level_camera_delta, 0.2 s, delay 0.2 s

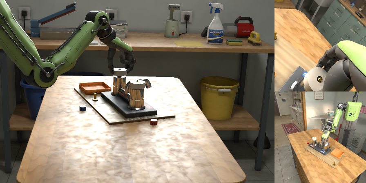R -52 420 1699, 0 100 0, 87 0 50, 45, tips 15 16 124, 24 76 125, 6 76 125, -10 40 63. Base. Camera 547, 1 28 96, 100 -4 0

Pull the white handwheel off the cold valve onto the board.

R498460510500497500485t502522495i499488498m500488497r500501495 B500500500
